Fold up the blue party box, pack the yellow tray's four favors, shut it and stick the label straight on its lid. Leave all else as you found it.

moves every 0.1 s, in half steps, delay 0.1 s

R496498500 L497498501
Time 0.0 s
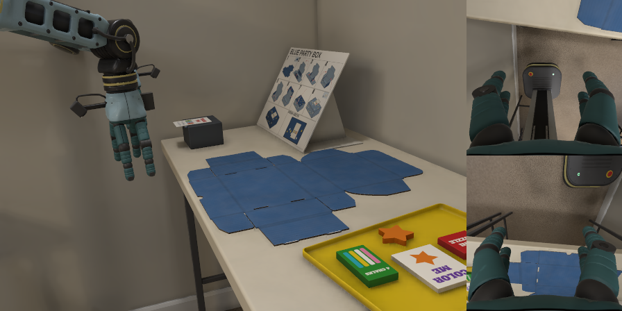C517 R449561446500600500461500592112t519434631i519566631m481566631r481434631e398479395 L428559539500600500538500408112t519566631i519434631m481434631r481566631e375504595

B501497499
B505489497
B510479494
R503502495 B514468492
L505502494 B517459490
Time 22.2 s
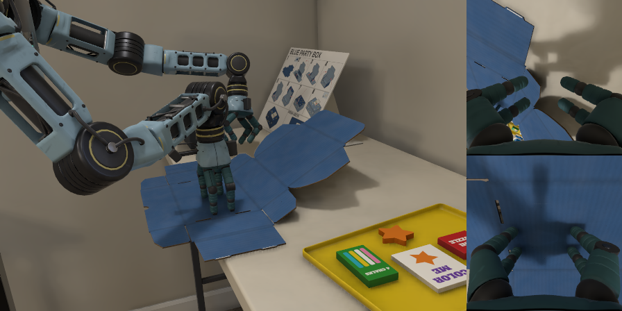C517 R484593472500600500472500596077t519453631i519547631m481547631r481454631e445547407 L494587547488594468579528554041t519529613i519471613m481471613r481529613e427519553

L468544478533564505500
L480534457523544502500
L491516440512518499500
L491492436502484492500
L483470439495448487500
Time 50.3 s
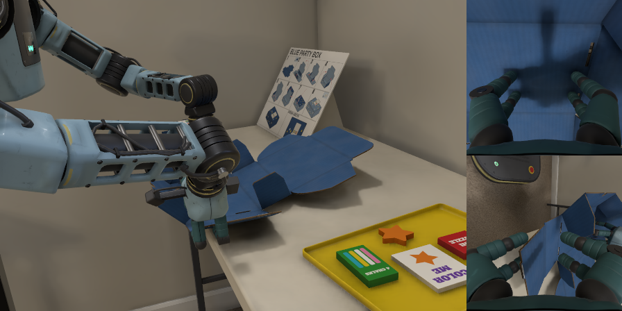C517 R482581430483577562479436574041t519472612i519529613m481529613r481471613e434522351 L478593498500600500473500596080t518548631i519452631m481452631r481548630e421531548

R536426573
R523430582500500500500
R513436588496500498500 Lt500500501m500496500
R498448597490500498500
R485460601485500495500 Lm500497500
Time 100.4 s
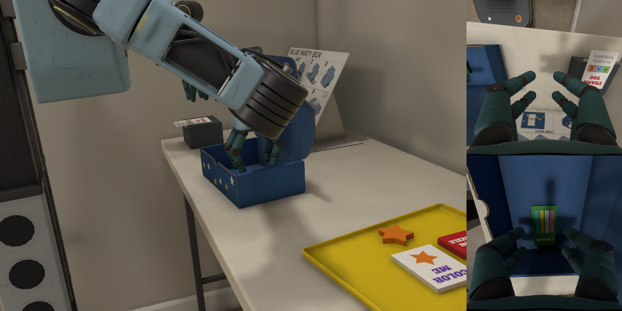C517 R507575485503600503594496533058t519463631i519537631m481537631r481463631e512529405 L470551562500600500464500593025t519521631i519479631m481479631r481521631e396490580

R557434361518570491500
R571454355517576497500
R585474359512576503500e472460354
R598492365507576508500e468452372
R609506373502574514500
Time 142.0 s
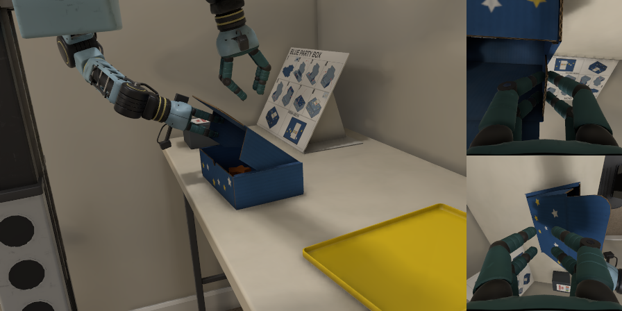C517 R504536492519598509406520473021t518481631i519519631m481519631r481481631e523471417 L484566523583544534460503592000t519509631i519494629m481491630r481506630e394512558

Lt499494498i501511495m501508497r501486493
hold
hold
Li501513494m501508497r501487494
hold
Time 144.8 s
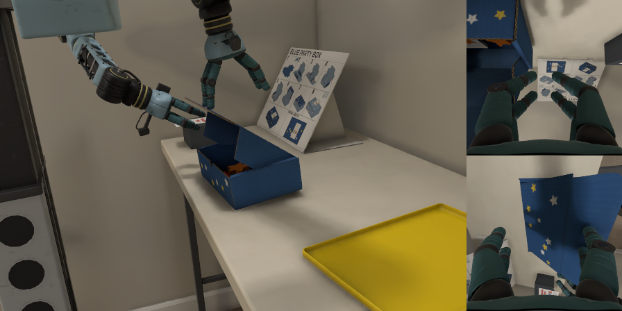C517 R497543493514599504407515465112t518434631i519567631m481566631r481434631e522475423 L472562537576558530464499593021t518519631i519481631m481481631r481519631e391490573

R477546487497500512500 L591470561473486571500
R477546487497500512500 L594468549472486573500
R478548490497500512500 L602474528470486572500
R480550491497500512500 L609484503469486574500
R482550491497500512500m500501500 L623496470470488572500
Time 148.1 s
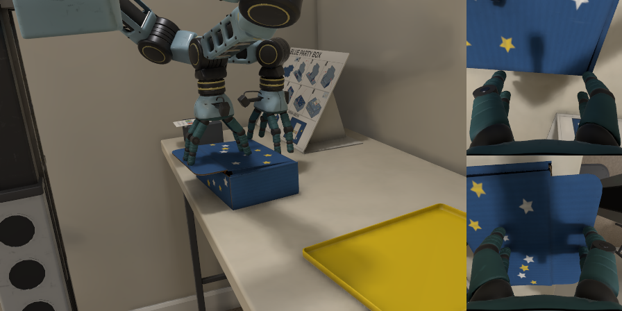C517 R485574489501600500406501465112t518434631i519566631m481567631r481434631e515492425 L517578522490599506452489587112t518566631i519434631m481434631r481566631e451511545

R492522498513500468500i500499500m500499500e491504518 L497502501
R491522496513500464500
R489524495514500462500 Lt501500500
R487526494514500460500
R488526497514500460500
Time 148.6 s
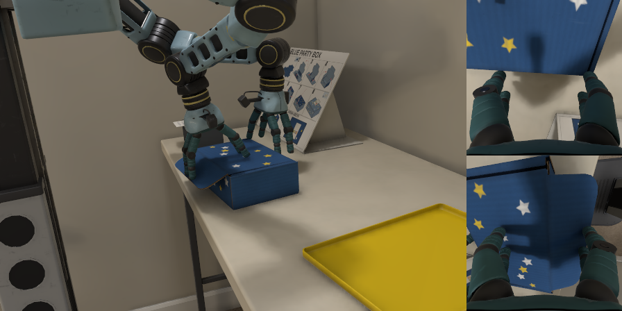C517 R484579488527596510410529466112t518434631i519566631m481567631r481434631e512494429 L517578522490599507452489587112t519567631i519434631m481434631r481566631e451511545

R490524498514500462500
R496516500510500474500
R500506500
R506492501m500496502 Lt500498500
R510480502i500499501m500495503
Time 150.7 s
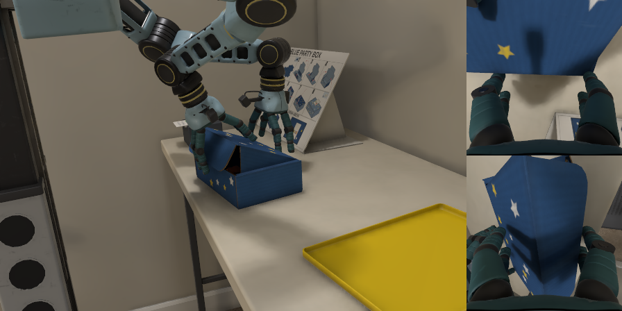C517 R490572491538591515415541466105t518440632i519561632m481565631r481439632e514490429 L517577522490599507451489587112t518567631i519434631m481434631r481566631e452511545

R523478507498490504500
R522484506497494507500 Lt500495501i500502501
R521492508495498511500i500495502
R519500507493498514500
R517504506492500516500
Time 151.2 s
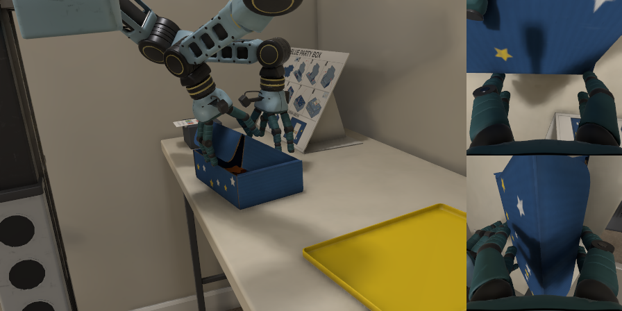C517 R494569493533593516416537461102t518441633i519559633m481560633r481444634e517487427 L517578522490599507451489586112t519566631i519433631m481434631r481566631e452511545

R513508504491500518500
R512510503490500522500 Li500503501
R510512502488500525500
R508514502487500527500
R504516500486500529500r500504501 Li500503501
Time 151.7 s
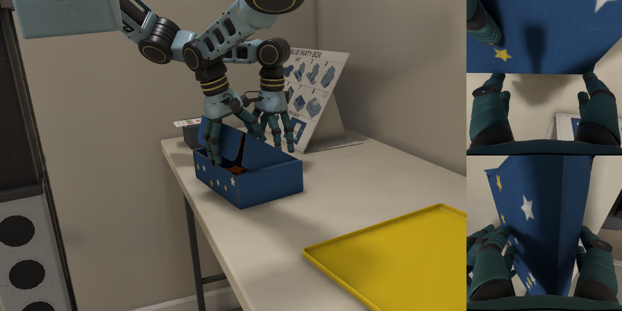C517 R496571493519598509411521459103t518440633i519559634m481560633r481440633e517487426 L517578522490599507451489587112t519566631i519433631m481434631r481566631e452511545

R503518499486500529500i500498501m500497501 Li500504501
R499518497490500526500r500507502
R497514496492500521500t500503501
R494512495492500516500i500496501m500496501 Lt499496502
R492512494
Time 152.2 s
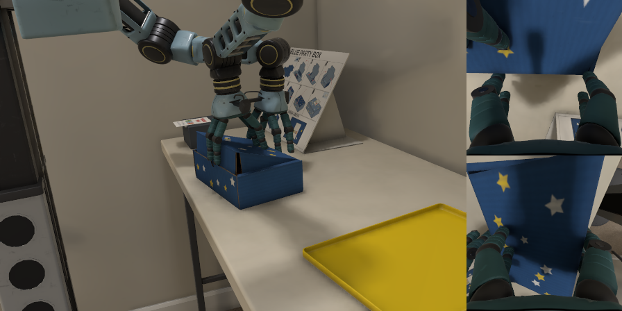C517 R496573493505600502410505458104t518438632i519559634m481559633r481439633e517488426 L517578522490599507451489586112t519566631i519434631m481434631r481566631e452511545

R491510496
hold
hold
hold
R494506495t500504501i500499500m500498500r500506502 L498496499t500487500i500514500m500512500r500488500
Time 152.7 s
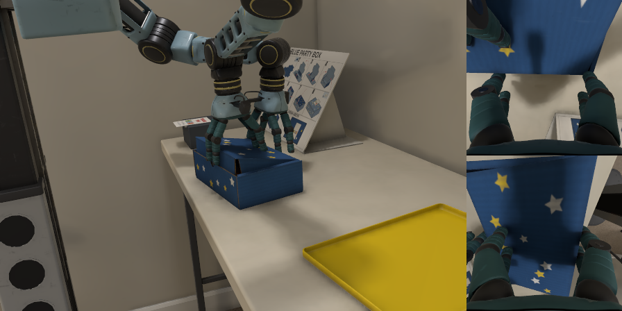C517 R496574493503600501409503458104t518437632i519557634m481558634r481438632e516489426 L517578522490599507451489586112t518566631i519434631m481434631r481566631e452511545

R494504495t500501500i500503499m500502499r500502501 L500490500t500488500i500513500
R494504495t500499500i500508498m500507498r500498500 L503476504t500489499i500513500m500511499r500489499
R494502495497500507500t500498499i500509497m500508497r500497499 L504462511t500489499i500512500m500510499r500490499
R492498494 L498444523t500488500i500513500m500511500r500489500
R486494491r500499499 L490436540t500487500i500512500m500512500r500488500e489476541
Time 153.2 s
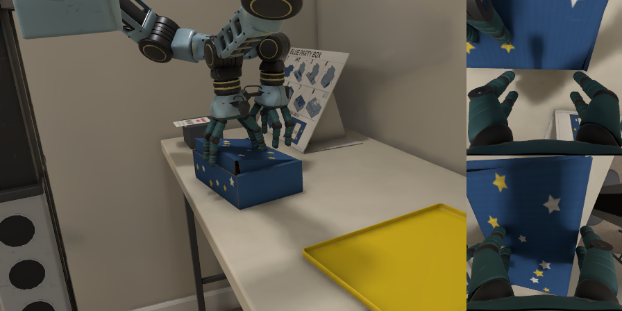C517 R495574492501600500410501457112t518433630i519565632m481564631r481433631e516489426 L517572524490599506452490587079t518547631i519452631m481451631r481549631e451510547

R464478478500498500500m500502500e508486493 L480438557t500487500i500512500m500512500r500488500
R438464464503496495500t500501501m500501500r500501501e511480490 L471448570t500488500i500512500m500511500r500488500
R429470459501496498500 L463462573t500488500i500512500m500512500r500488500
R435490465497498507500 L457472572502502501500t500488500i500512500m500512500r500488500
R455516474495500511500 L449480569509520504500t500488500i500512500m500512500r500488500
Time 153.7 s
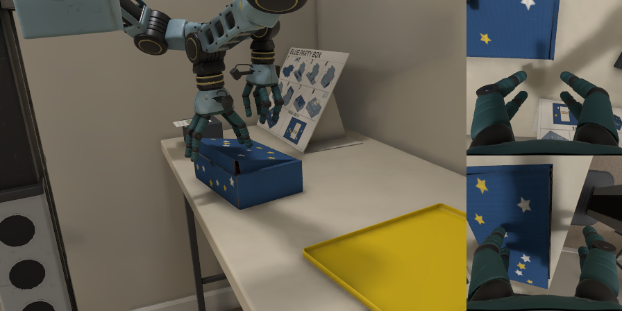C517 R484569486502600501410502456112t518434631i519566631m481566631r481433631e518487424 L511562538491599506452490587043t518528631i519469631m481468631r481532631e444506558

R474532485496500509500 L441484567517540506500t500490500i500512500m500512500r500488500
R486536491497500505500 L437488563528558507500t500495500i500505500m500511500r500490500
R494532495r500502500 L436490560535568506500t500497500i500505500m500506500r500495500
R495520496 L435492558538574505500m500502499r500498499
R497506496t500502501r500504501 L435492558539576503500t500495499i500508498m500506498r500494498
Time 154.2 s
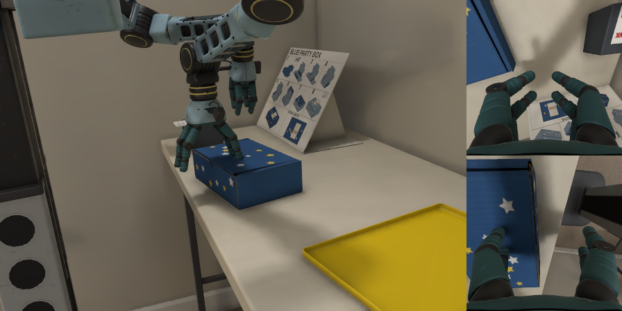C517 R481575485498600499410497456112t518432631i519566631m481566631r481432630e516491424 L499559553495596529490471595022t518518631i519480631m481480631r481520631e432500568

R499476497 L435492558540576499500t500499499i500502499m500503499r500497499
R506448496499506502500t500503501 L435492558540576495500t500496499i500506498m500508498r500493498
R549440495494534499500 L435492558537576491500t500502501i500498501m500499501r500501501
R594448489488566497500t501500500r500499500 L435490558536576489500i500498501
R626458487482596496500t500499500r500499500 L432490559534578485500
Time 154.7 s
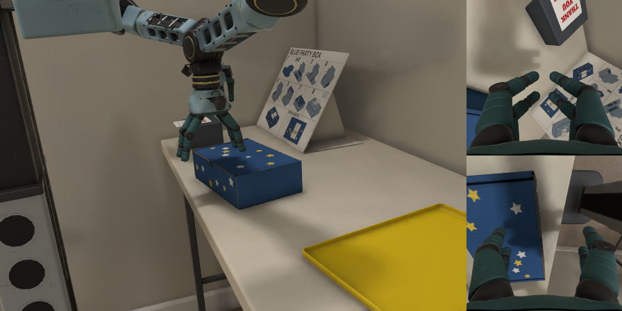C517 R490566484498600495402497478112t519435631i519566631m481566631r481434631e519487421 L484557568526582551542442570018t518517631i519483631m481483631r481517631e412488577

R639464487479612497500e514478476 L434490559532578480500
R642464486476618500500e510480483 L433492561527578475500
R640464485477620502500e507484490 L433494561523578471500
R631466485480614506500e504488495 L435502558516574470500
R623470483483606507500 L437510552513568473500
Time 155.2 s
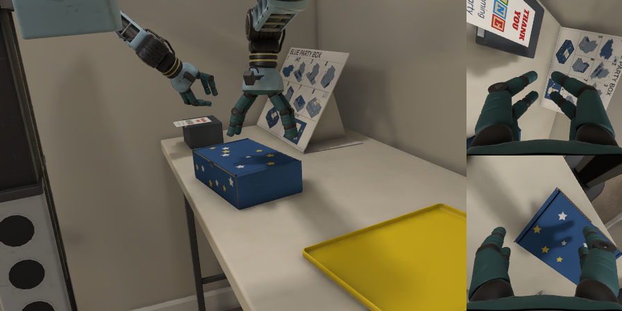C517 R517559481488598484416498554112t518434631i519566631m481566631r481434631e521483416 L474555580564564542556423532019t518518631i519482631m481482631r481518631e390465578

R625470484485594508500 L435520553509558477500
R635468482489582510500 L429532561504544482500
R616472484492562507500 L435532553500530487500
R571482490496536503500 L459520531
hold
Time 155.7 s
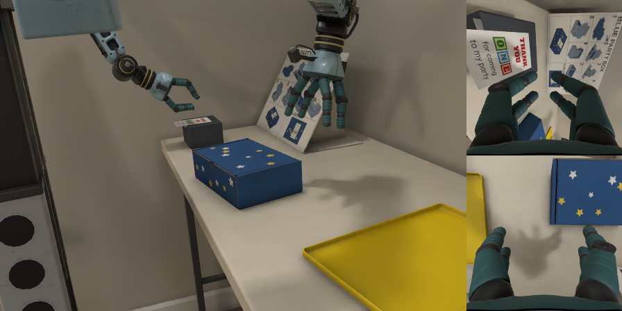C517 R541553479473595487458500591112t518434631i519566631m481566631r481434631e521482420 L461560591582553521552415513019t518518631i519482631m481482631r481518631e386460576

hold
hold
hold
hold
hold
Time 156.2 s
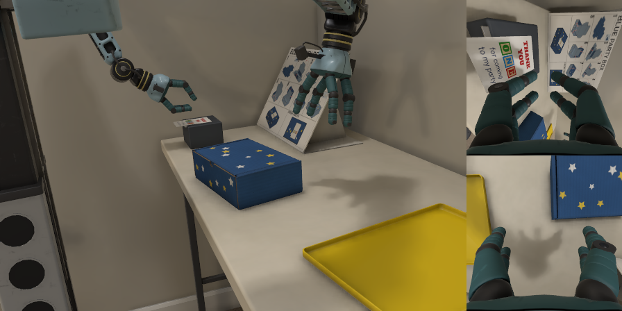C517 R542553479473596488459500591112t518434631i519566631m481566631r481434631e521482420 L461560591582553520551415513019t518518631i519482631m481482631r481518631e386461576

hold
hold
hold
B496502501
L501498498 B484507505
B471513509
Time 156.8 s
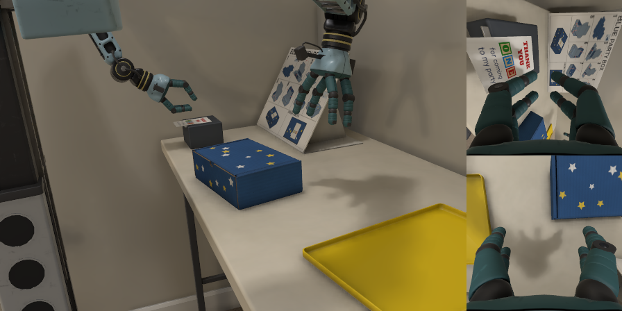C517 R541554480473595488459500591112t518434631i519566631m481566631r481434631e518481421 L459561592582553521552415513019t518518631i519482631m481482631r481518631e383461576

B463516511
B464515511
L496498498 B473511508
hold
hold
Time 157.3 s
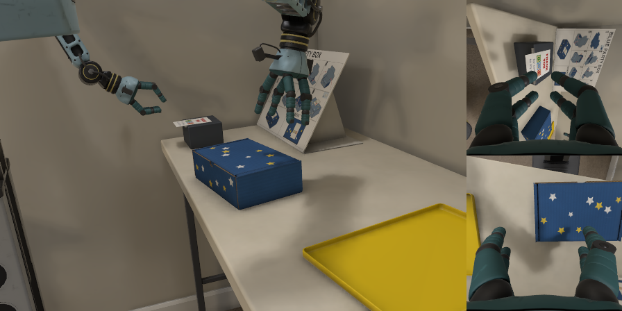C517 R519552484475596487456501590112t518434631i519566631m481566631r481434631e502482425 L434560593582552523550415515019t518518631i519482631m481482631r481518631e362461576

hold
hold
hold
hold
hold
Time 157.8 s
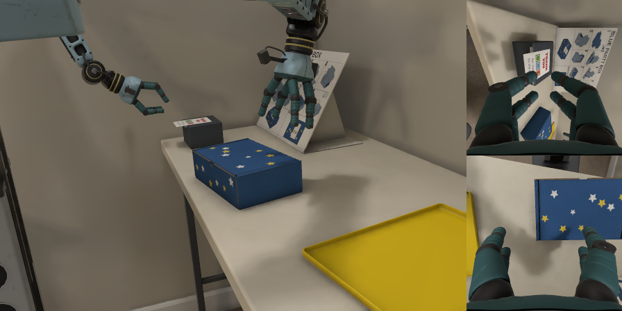C517 R523553484474596487456500590112t518434631i519566631m481566631r481434631e503481424 L437560593582553523551415515019t518518631i519482631m481482631r481518631e363460576

hold
hold
hold
R497498496
hold
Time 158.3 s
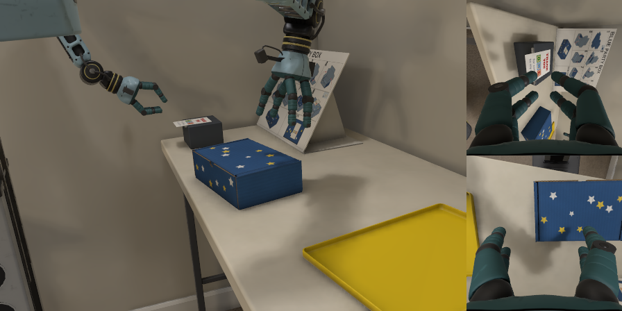C517 R523553484474596487456500590112t518434631i519566631m481566631r481434631e503482424 L437560593582553523551415515019t518518631i519482631m481482631r481518631e363461576

Rt500501500i500499500m500499500r500501500 Lt500499500i500501500m500501500r500499500
Rt500512500i500488500m500488500r500512500 L501524498504500487500
Rm500488500 L501564498512498466500
Rt500510499i500489500m500489500r500511500 L506592501517498446500
Rt500510499i500489499m500489499r500510499 L515600501519500436500
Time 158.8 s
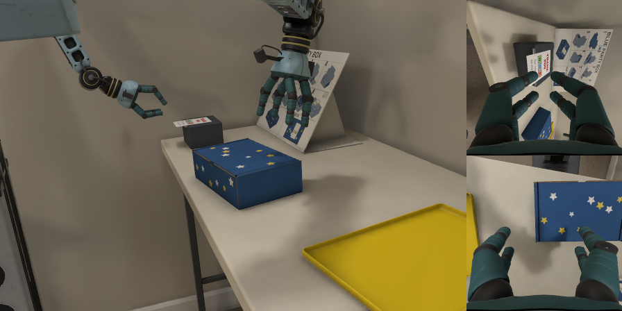C517 R522553483474596487456500590093t518446632i519555631m481555631r481445631e503482424 L438569594589538526537408511018t518517631i519483631m481483631r481517631e368474577

Rt500511500i500489500m500489500r500511500 L525576499517500446500
Rt500512500i500489500m500489500r500511500 L536544499509500467500
Rt500512500i500488500m500488500r500512500 L539518501
Rt500511500i500488500m500488500r500511500 L539504506502498496500
Rt500512500i500489500m500488500r500511500 L530500507
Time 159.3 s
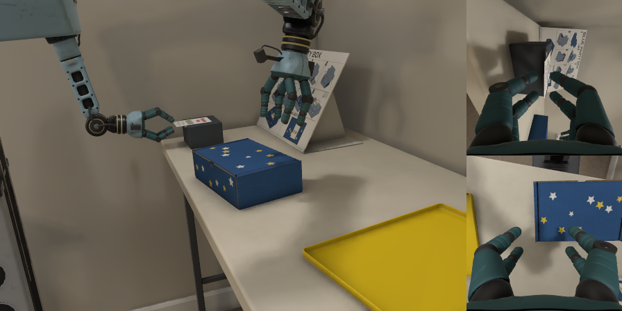C517 R522553484474596487456500590063t518462631i519540631m481540631r481459631e503481424 L444578595595514527513401504018t518517631i519483631m481483631r481517631e378496572

Rt500512500i500488500m500488500r500512500
Rt500507500i500488500m500488500r500512500
Rt500506500i500495500m500495500r500505500 L501498498
Ri500494500m500495500r500506500
Rt500504499i500495499m500496499r500505499
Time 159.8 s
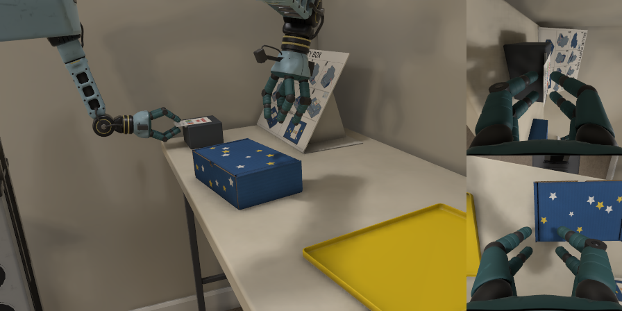C517 R522553484474596487456500590034t518476631i519526631m481526631r481473631e503482424 L447578596595514528513401504018t518517631i519483631m481483631r481517631e379496572

Rt500506499i500490498m500490498r500510498
Rt500501500i500499500m500499500r500502500 Lt500499500m500501500r500499500
Rt500498500 Lt500495500i500504500m500505500r500496500
Rm500503501 L501498498t500495500
Lt500495500i500504500m500505500r500495500
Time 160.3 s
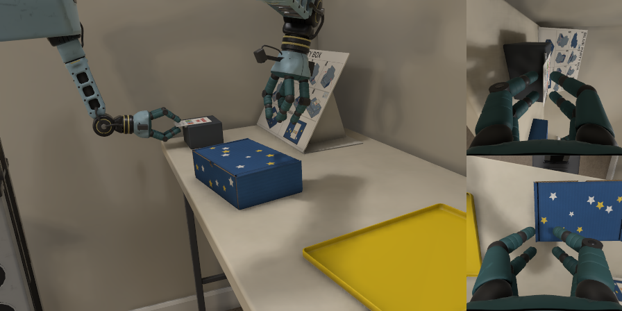C517 R522553484474596487456500590028t518478631i519522631m481522631r481478631e503482424 L447578596595514528513401504013t518514631i519485631m481486631r481515631e379496572

Rr500499500 L503498499t500495500i500504500m500505500r500495500
Lt500495500i500504500m500505500
L503498499t500495500i500504500m500505500r500495500
Lt500495500i500504500m500505500r500495500
L501496498t500499500i500504500m500504500r500495500
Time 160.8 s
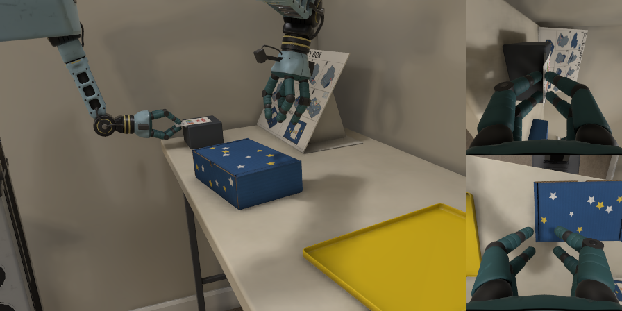C517 R522553484474596487456500590030t518477631i519523631m481523631r481477631e503482424 L448578596595514528513401504001t518507631i519490631m481493631r481509631e379497572

L499492497i500504500m500501500r500501500
L499484497499500502500t500497499i500501500m500503499r500498499
L497472496499500506500t500491496i500509496m500512494r500489495
L495460497497500512500t500485493i500517491m500520489r500480490
L489450495497500516500t500484491i500523486m500524485r500476486
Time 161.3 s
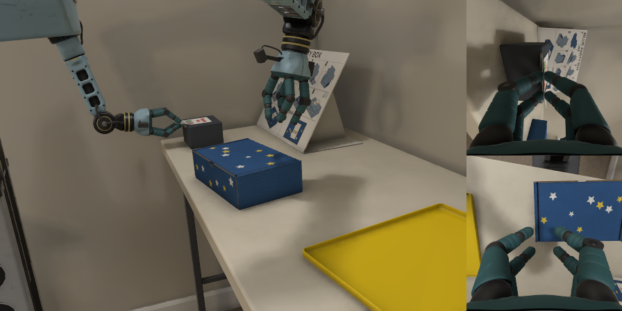C517 R523553484474596487456500590030t518477631i519523631m481523631r481477631e503482424 L448575596594517528517402505000t518504631i519493631m481494631r481506631e376491574

L487440494495500520500
L486434493494500522500
L487432494492502521500m500523486
L501440470494502517500
L524456432498500510500
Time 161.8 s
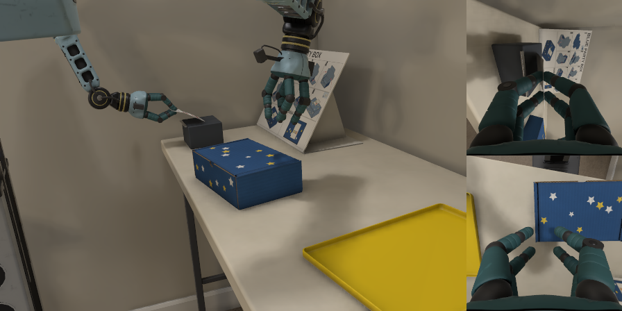C517 R522553484474596487456500590030t518477631i519523631m481523631r481477631e503482424 L445563595591532528530405509000t518504630i519493631m481495631r481506631e368473577

L545470397498498504500
L557476381500496500500
L558478377500494500500
L559478375500494500500
L557478376500494500500
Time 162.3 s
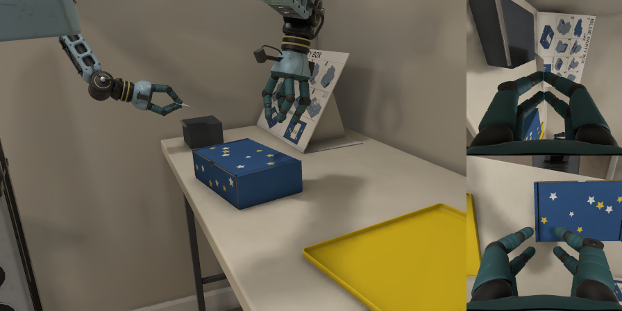C517 R522553484474596487456500590030t518477631i519523631m481523631r481477631e503482424 L456557571589535531533406511000t518504630i519493631m481495631r481506631e370475577

L557480376500494500500
L557480376499494502500e552572494
L559480375499494502500
L559478375
L559478375500496500500
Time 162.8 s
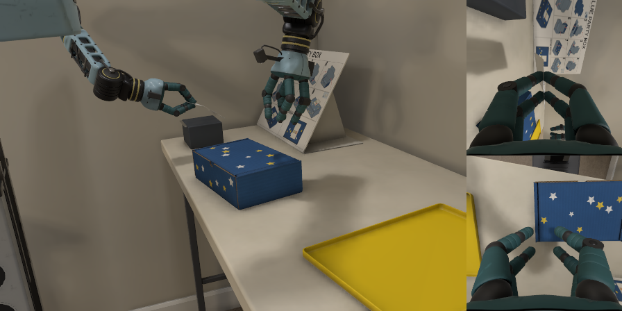C517 R522553484474596487456501590030t518477631i519523631m481523631r481477631e503482424 L468553548587536534533407513000t518504630i519493631m481495631r481506631e381491575

L557478376500494500500
L557478376499494502500
L557480376499494502500e592590428
L558480375499494502500t500487493e594582419
L557478376500494500500e593574407
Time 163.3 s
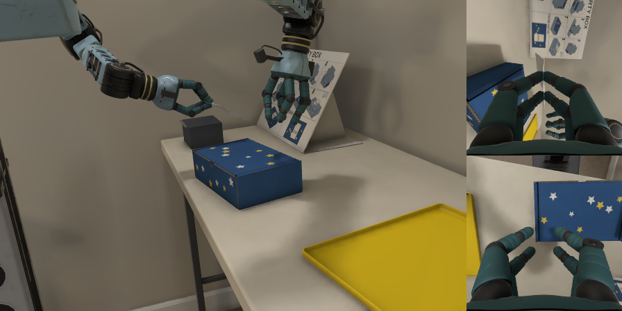C517 R522553484474596487456500590030t518477631i519523631m481523631r481477631e503482424 L482549519585537539534407515000t518504630i519493631m481495631r481506631e398512562

L557478376498494499500e589564396
L557478376e585552392
L557478376e582538388
L545482402500500500500
L526488441499500502500
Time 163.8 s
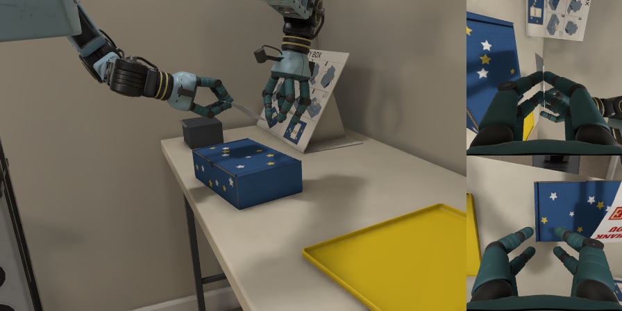C517 R523553483474596487456500590030t518477631i519523631m481523631r481477631e503482424 L494545494583537542533407516000t518504630i519493630m481495631r481506631e416522540

hold
hold
hold
hold
hold
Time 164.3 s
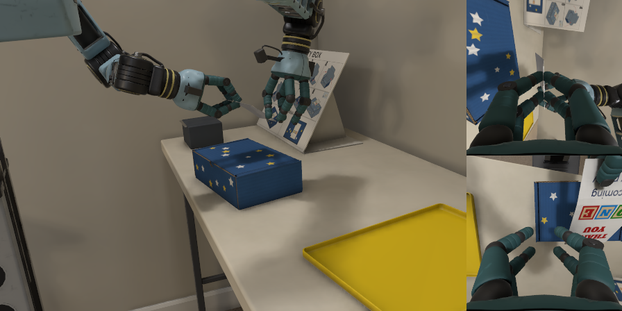C517 R522553483474596487456500590030t518477631i519523631m481523631r481477631e503482424 L495544491583538541534407517000t518504630i519493630m481495631r481506631e418523538

hold
hold
L496500500
hold
hold
hold
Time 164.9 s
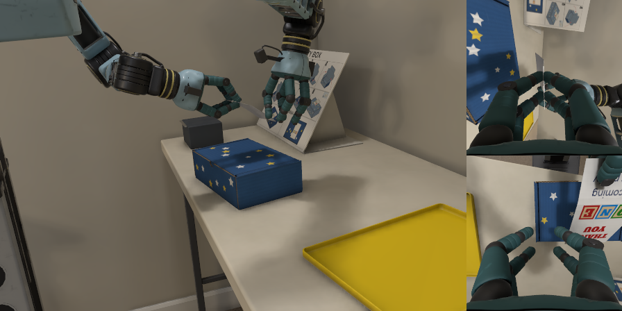C517 R522553483474596487456500590030t518477631i519523631m481523631r481477631e503482424 L495544491583538541534407517000t518504630i519493630m481495631r481506631e418523538

L496522500
R497498501 L496544500
R495498502 L493562501i500523485
L493566501
L493566501
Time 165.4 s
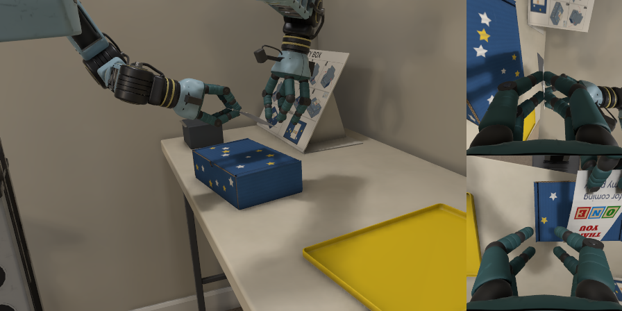C517 R522553484474596487456500590030t518477631i519523631m481523631r481477631e503482425 L495552492583537541534407517000t518504631i519494630m481495631r481506631e416524537

R496500500 L491564500500502500500
L494552499
R493500506 L496540500499502502500
R483506523 L494528499494500513500
R471514542 L491520496488500525500
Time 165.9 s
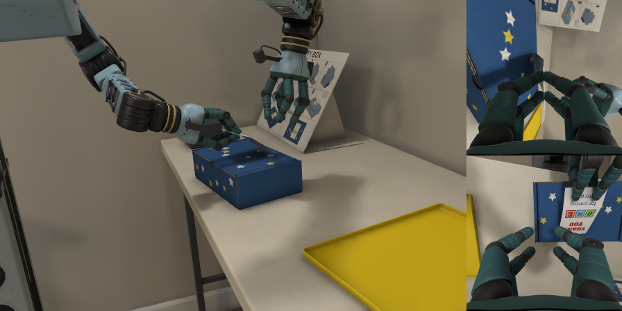C517 R521554485474596487456500590030t518476631i519523631m481523631r481477631e502482426 L494564492583539541535408517000t518504631i519494630m481495631r481506631e414525535

R463520555 L491516496485500533500
R458522560 L490516498483500536500
R458524560 L494516499483500536500
R460526556503500499500 L496518498484500534500
R463538536504500497500 L499516497484500530500
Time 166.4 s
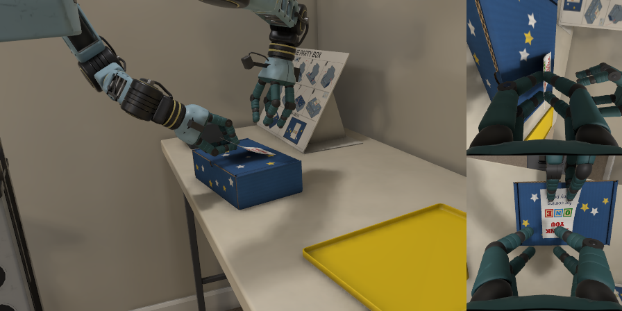C517 R513559497474596487456500590030t518476631i519523631m481523631r481477631e496485438 L492569491570563535557422527000t518504631i519494630m481495631r481506631e414525536

R466554510 L501514498485500526500
R468564493503500495500 L503512499489500523500
R469566485503500495500e495526482 L503510499491500518500
R477556487 L501506498495500511500
R486542491 L498502499
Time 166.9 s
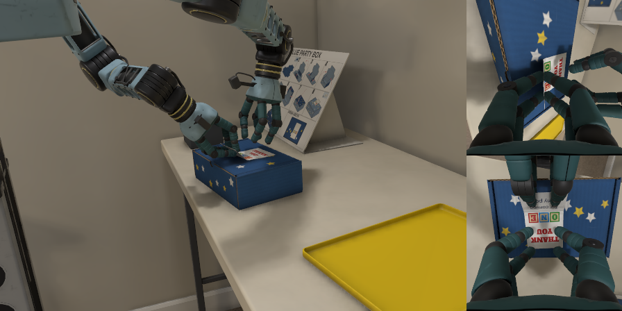C517 R507570498476596488456500590030t518476631i519523631m481523631r481477631e493491438 L492572491559575529568434533000t518504631i519494630m481495631r481506631e415524536

R495526496 L498500499499500502500
R496512498501500498500
hold
hold
Lt500487494i500523486r500477486
